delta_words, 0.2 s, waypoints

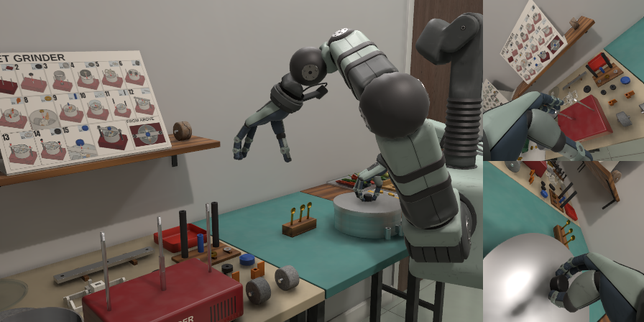R 404 471 1454, 1 100 3, -100 0 10, 24, tips 11 21 104, 21 57 105, 4 59 105, -8 37 47. L 41 203 916, 0 100 0, 89 0 -45, 81, tips 13 10 103, 18 -89 104, 3 -89 105, -11 -90 102. Base. Camera 573, -1 23 97, 100 2 0

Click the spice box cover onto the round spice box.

R up 8 tipaway 0 open 4t500497500i500503500m500503500r500500500 L right 0 tipaway 0 B500500500
